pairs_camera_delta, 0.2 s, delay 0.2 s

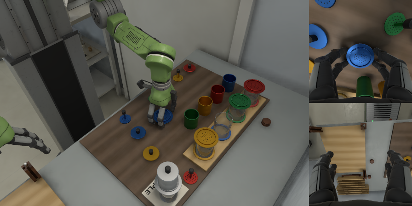R -323 142 558, 5 68 73, 70 -55 46, 126, tips 18 -74 147, 18 74 147, -18 74 147, -18 -74 147. L 31 43 886, 5 68 73, 46 -66 59, 62, tips 19 38 147, 18 -39 146, -18 -39 147, -18 39 147. Base. Camera 702, -5 -68 -73

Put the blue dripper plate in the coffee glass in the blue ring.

R: position x=+0 y=+0 z=+0 | L: position x=-1 y=-3 z=-2 rotation rx=+0.1 ry=+0.0 rz=+0.0 grip=-20 thumb thumb_x=+0 thumb_y=-15 thumb_z=-3 index index_x=+0 index_y=+22 index_z=-4 middle middle_x=+0 middle_y=+23 middle_z=-4 ring ring_x=+0 ring_y=-22 ring_z=-4 | base forward=+0 left=+0 turn_left=+0.0
